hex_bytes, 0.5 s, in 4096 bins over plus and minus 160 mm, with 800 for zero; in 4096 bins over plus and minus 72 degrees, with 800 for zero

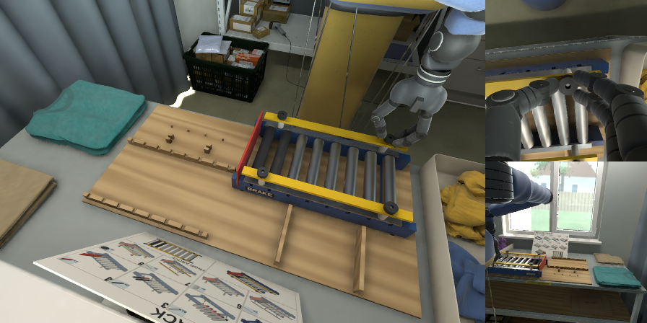R 418 514 466, 1 100 -3, 88 -3 -47, 18, tips 0 -21 176, 15 19 178, -15 21 178. Base. Camera 653, 0 81 59, 100 0 0

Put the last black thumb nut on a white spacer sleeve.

8188177FC8117EFBD2D788007A881180085281480084B80F800800800
